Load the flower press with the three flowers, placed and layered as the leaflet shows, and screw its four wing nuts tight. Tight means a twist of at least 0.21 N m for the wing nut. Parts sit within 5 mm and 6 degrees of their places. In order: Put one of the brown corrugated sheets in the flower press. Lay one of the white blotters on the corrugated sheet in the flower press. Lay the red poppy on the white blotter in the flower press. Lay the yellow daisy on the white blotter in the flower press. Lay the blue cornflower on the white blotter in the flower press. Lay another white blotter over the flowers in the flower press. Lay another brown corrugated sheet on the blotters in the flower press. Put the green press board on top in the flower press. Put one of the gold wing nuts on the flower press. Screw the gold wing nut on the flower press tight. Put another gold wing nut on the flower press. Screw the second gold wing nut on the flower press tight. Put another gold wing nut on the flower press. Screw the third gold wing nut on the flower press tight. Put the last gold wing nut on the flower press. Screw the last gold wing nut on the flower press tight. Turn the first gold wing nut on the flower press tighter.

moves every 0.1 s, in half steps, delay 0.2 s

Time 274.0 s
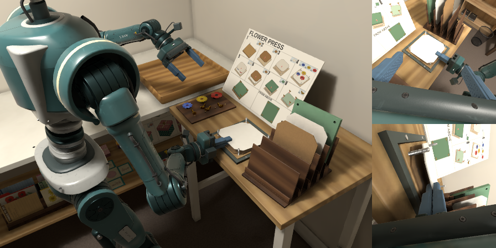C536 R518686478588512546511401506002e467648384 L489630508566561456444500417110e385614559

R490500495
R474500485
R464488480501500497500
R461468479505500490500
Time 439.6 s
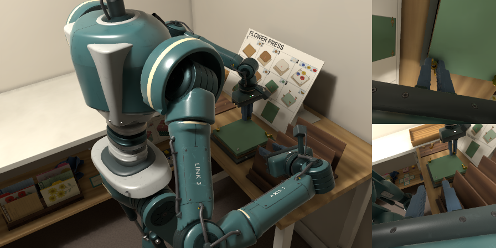C536 R537649421471538588595500532032e487628337 L537684508500600501407501463012e472604535

L500500500500388500500
L500500500500382500500
L501500502500380500500
L501500502500380500500
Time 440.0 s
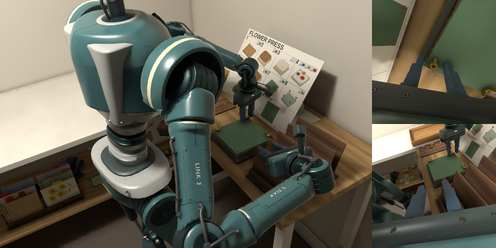C536 R537649421471538588595500532032e487628337 L537684508500600501436501424039e472604535

L500500500500380500500
L498500501500382500500
L500500500500382500500
L500500500500380500500
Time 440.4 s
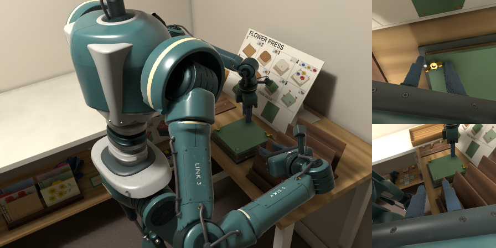C536 R537649421471538588595500532032e487628337 L537684508500600501520501402039e471607534

L500500500500382500500
L501500502500382500462
L500502500500380500500
L500500500500396500500
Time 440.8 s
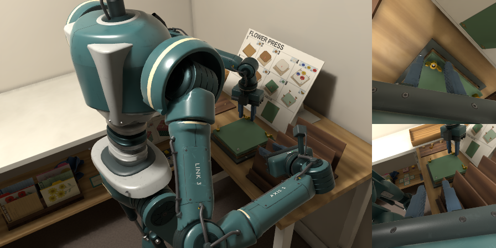C536 R537649421471538588595500532032e487628337 L537684508500600501589500454038e469610534

L502500499500482500500
L502500499500572500500
L500500500500612500500
L500500500500618500500
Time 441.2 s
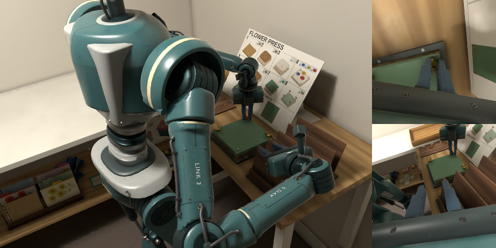C536 R537649421471538588595500532032e487628337 L537685508500600501600500491012e468612533

L499500498500620500500
L499500498500620500500
L499500498500618500500
L497500499500618500500
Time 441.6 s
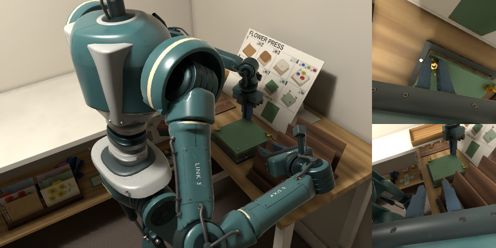C536 R537649421471538588595500532032e487628337 L537685508500600501556501417012e470609534

L497500499500620500500
L500500500500620500500
L500500500500620500500
L500500500500618500500
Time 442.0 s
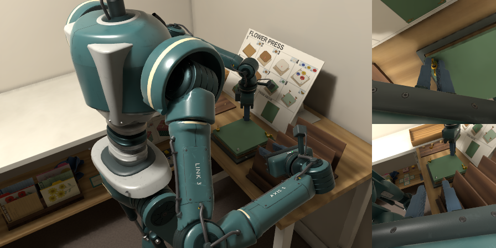C536 R537649421471538588595500532032e487628337 L537685508500600501470501405012e471606534

L500500500500618500500
L500500500500604500527
L500500500500520500500
L500500500500430500500
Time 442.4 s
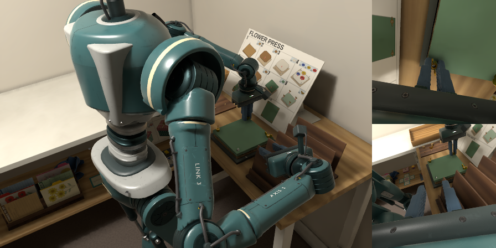C536 R537649421471538588595500532032e487628337 L537685508500600501407500463012e472604535

L500500500500388500500
L500500500500382500500
L501500502500380500500
L501500502500380500500
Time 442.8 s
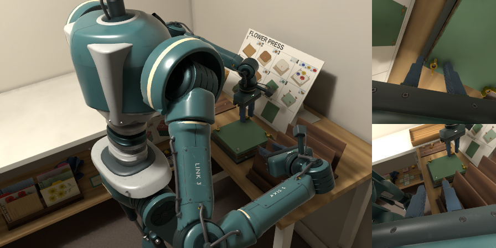C536 R537649421471538588595500532032e487628337 L537685508500600501435501424039e472604535

L500500500500380500500
L500500500502382499500
L500500500502380499500
L500500500500380500500e497506499
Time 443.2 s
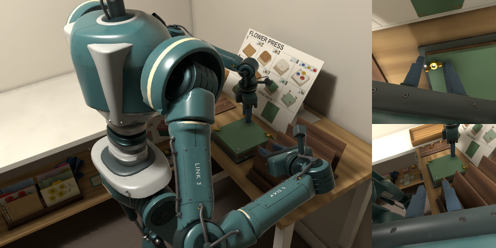C536 R537649421471538588595500532032e487628337 L537684508500600501519501402039e471607534

L500500500500380500500
L501498502500382500462
L500500500500382500500
L500500500500396500500
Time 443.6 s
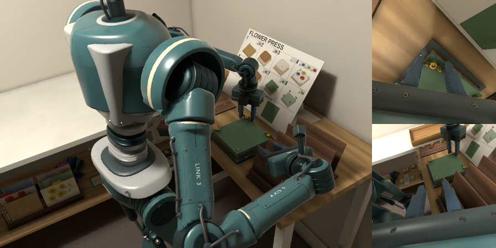C536 R537649421471538588595500532032e487628337 L537684508500600502589501454039e470609534

L500500500500480500500
L500500500500570500500
L500500500500612500500
L500500500500620500500
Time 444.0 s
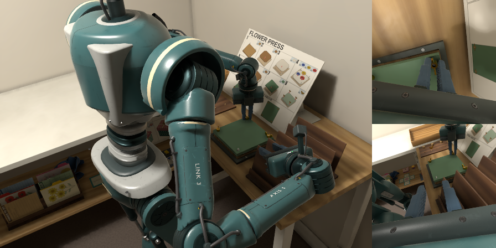C536 R537649421471538588595500532032e487628337 L537684508500600501600500491012e469611533

L500500500500620500500
L500500500500620500500
L500500500500618500500
L500500500500618500500
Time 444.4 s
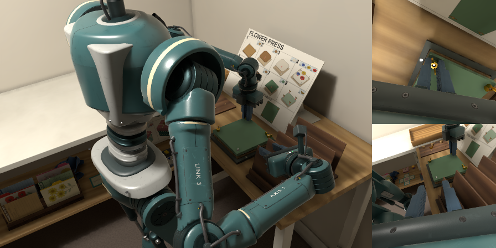C536 R537649421471538588595500532032e487628337 L537684508500600501556501417012e470608534

L500500500500618500500
L500500500500620500500
L500500500500620500500
L500500500500618500500
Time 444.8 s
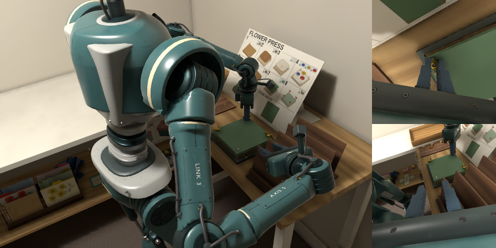C536 R537649421471538588595500532032e487628337 L537684508500600501470501405012e471605535

L500500500500618500500
L500500500500610500500
L500500500500570500500
L500500500500526500500
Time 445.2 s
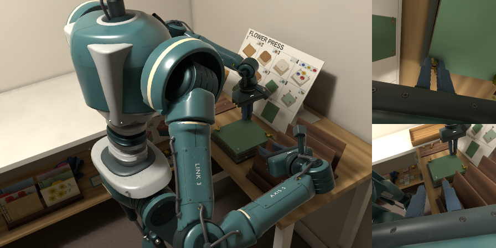C536 R537649421471538588595500532032e487628337 L537684508500600501407501463012e472603535

hold
hold
L500500500500450500527
L500500500500400500500
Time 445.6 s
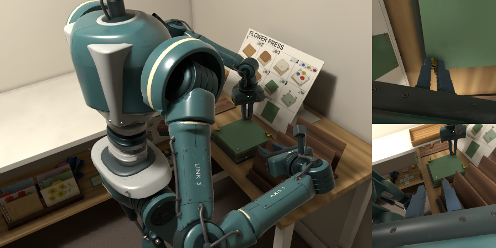C536 R537649421471538588595500532032e487628337 L537684508500600501401500483012e472602535

L500500500500382500500
L500500500500380500500
L498500501500380500500
L500500500500382500500
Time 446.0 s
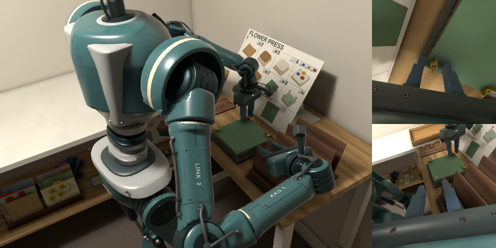C536 R537649421471538588595500532032e487628337 L537684508500600501435501424038e472604535

L500500500500380500500
L500500500500380500500
L500500500500382500500
L500500500500380500500
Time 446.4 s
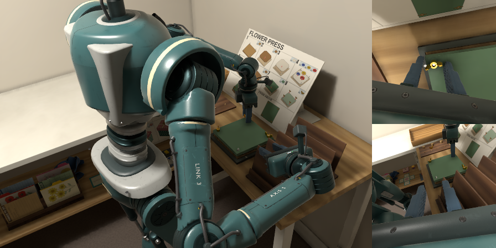C536 R537649421471538588595500532032e487628337 L537684508500600501519501402039e471606535

L500500500500380500500
L500500500500380500462
L501500502500382500500
L500502500500396500500
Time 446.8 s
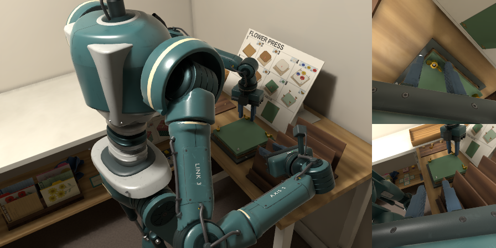C536 R537649421471538588595500532032e487628337 L537684508500600501589500454038e470609534

L500500500501476502500
L500500500500562500500
L500500500500602500500
L500500500500610500500
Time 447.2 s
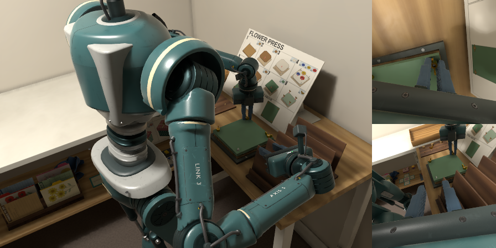C536 R537649421471538588595500532032e487628337 L537684508500600501600500493012e469611533

L500500500500612500500
L500500500500610500500
L500500500500610500500
L499500498500610500500
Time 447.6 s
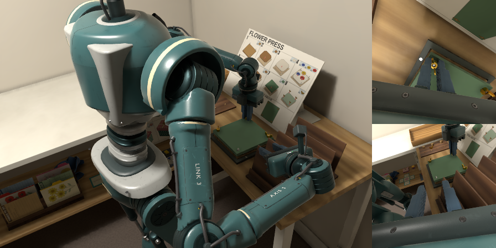C536 R537649421471538588595500532032e487628337 L537684508500600501563501422012e470609534

L499500498500610500500
L499500498500612500500
L500500500500610500500
L498500501500608500500
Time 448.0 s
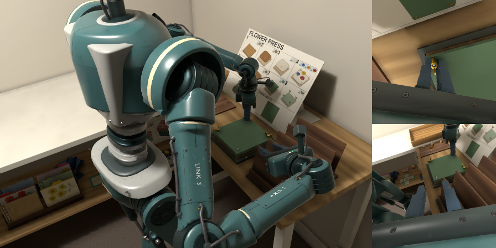C536 R537649421471538588595500532032e487628337 L537684508500600501485501401012e471606535

L498500501500610500500
L500500500500612500500
L500500500500610500500
L500500500500610500500
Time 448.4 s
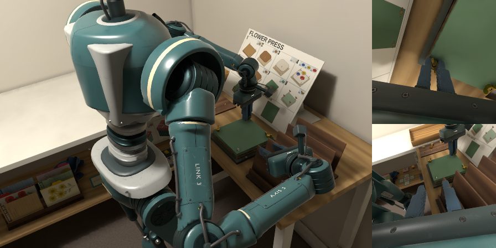C536 R537649421471538588595500532032e487628337 L537684508500600501417501444012e472604535

L500500500500610500500
L500500500500612500500
L500500500500612500500
L500500500500610500500
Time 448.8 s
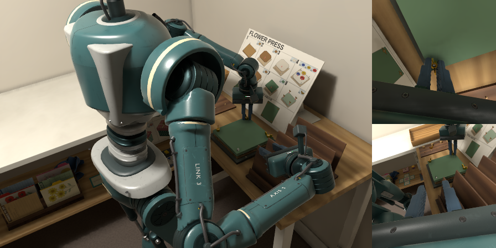C536 R537649421471538588595500532032e487628337 L537684508500600501403500522012e473602535

L500500500500612500500
L500500500500606500500
L500500500500566500500
hold
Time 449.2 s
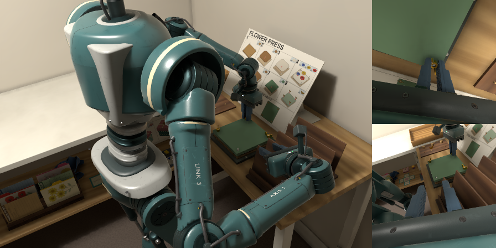C536 R537649421471538588595500532032e487628337 L537684508500600501450499586012e473600535

L500500500500506500500
hold
hold
L500500500500536500500
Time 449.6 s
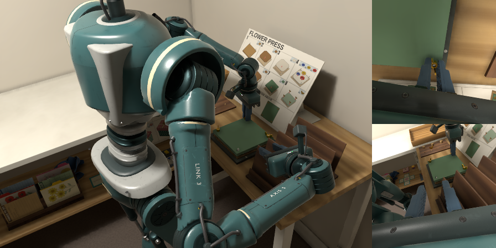C536 R537649421471538588595500532032e487628337 L537684508500600501467499594012e474600535

L500500500500570500500
L500500500500582500500
L499500498500576500500
L499500498500550500500
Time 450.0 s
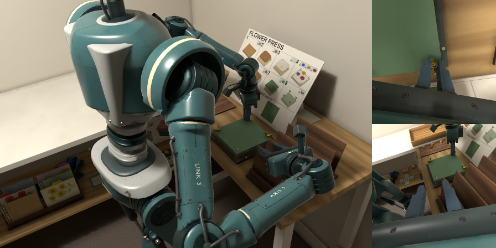C536 R537649421471538588595500532032e487628337 L537684508500600501498499600012e474600535

L499500498500520500500
hold
hold
L499500498500502500510
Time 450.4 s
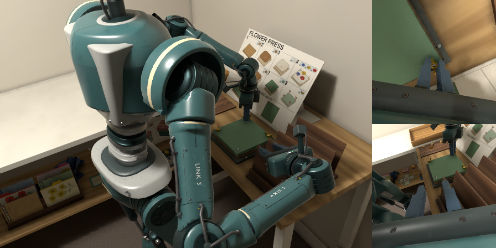C536 R537649421471538588595500532032e487628337 L537684508500600501527499596012e474599535

L499500498500502500509
hold
L501500502
L501500502500472500517
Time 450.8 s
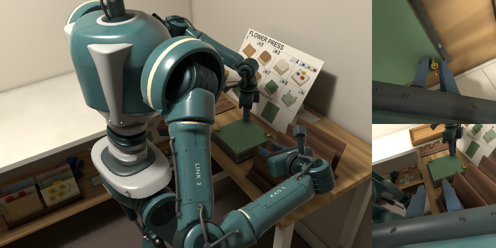C536 R537649421471538588595500532032e487628337 L537684508500600502528499596021e474599535

L500500500500426500500
L500500500500394500500
L500500500500382500500
L501500502500380500500
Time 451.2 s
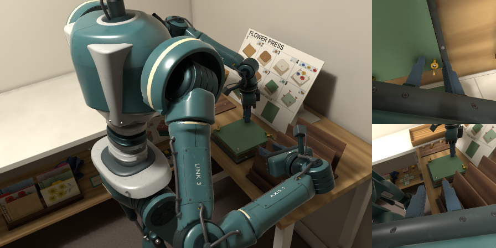C536 R537649421471538588595500532032e487628337 L537684508500600502492498600038e474599535

L501500502500382500500
L500500500500380500500
L500500500502380499500
L500500500502380499500
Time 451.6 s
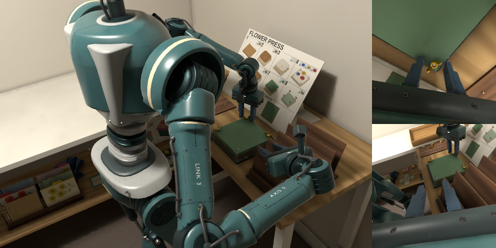C536 R537649421471538588595500532032e487628337 L537684508500600501417499556038e473601535

L500500500500380500500
L500500500500382500500
L500500500500382500500
L500500500499380498463
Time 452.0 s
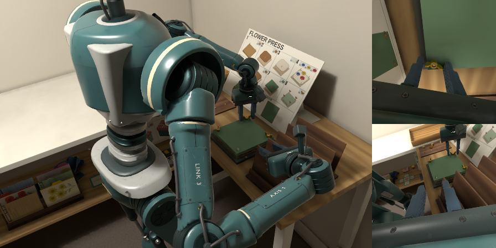C536 R537649421471538588595500532032e487628337 L537685508499600501405500470038e473603535

L500500500502380499500
L500500500500408500500
L500500500500454500500
L500500500500514500500
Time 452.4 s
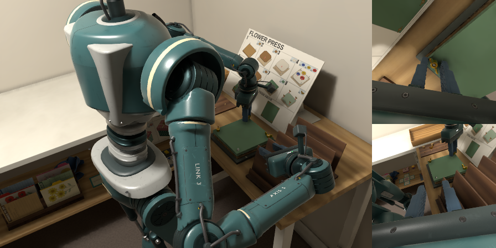C536 R537649421471538588595500532032e487628337 L537684508500600502462501408019e471605535

L500500500500570500500
L500500500500578500500
L500500500500544500500
hold
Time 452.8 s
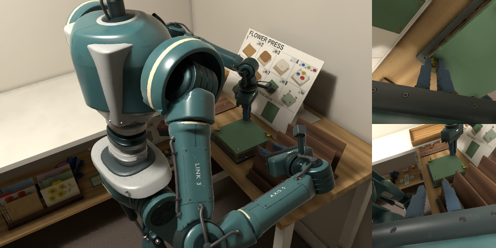C536 R537649421471538588595500532032e487628337 L537684508500600501445501417012e471605535

hold
L500500500500548500500
L500500500500588500500
L500500500500568500500
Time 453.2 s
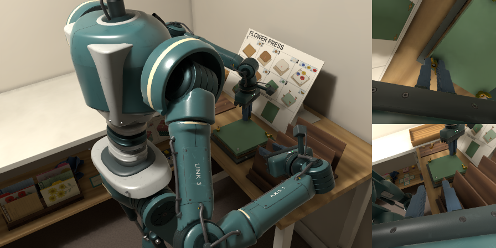C536 R537649421471538588595500532032e487628337 L537684508500600501433501425012e472604535

hold
hold
hold
L500500500500550500500
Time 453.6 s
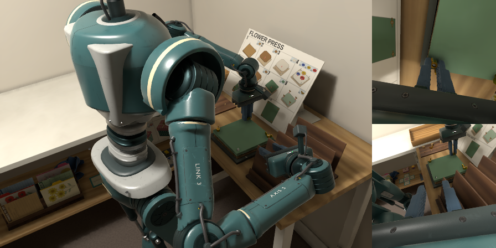C536 R537649421471538588595500532032e487628337 L537684508500600501411501455012e472603535

L499500498500588500500
L499500498500566500500
L499500498500526500500
hold
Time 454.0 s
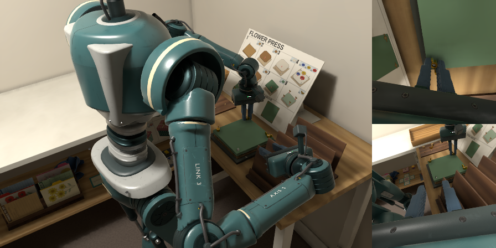C536 R537649421471538588595500532032e487628337 L537684508500600501400500493012e473603535

hold
L499500498500550500500
L499500498500588500500
L497500499500568500500
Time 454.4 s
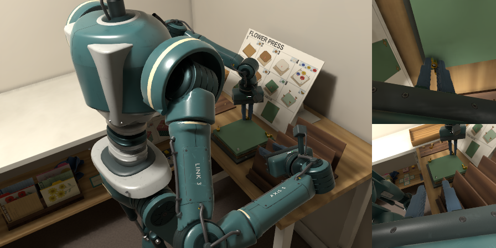C536 R537649421471538588595500532032e487628337 L537684508500600501400500499012e473602535

L499500498
hold
hold
L499500498501508502509
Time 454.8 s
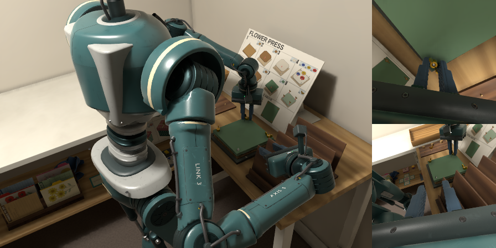C536 R537649421471538588595500532032e487628337 L537684508500600501406500534018e473602535

hold
hold
hold
L498486501498500501503
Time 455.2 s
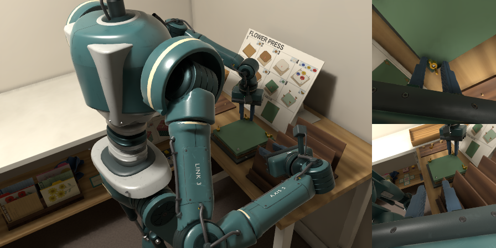C536 R537649421471538588595500532032e487628337 L537685508500600502407499537027e473602535

L498462501497498499500
L491452508497478499500
L474462523498448501500
L459478537499422503500
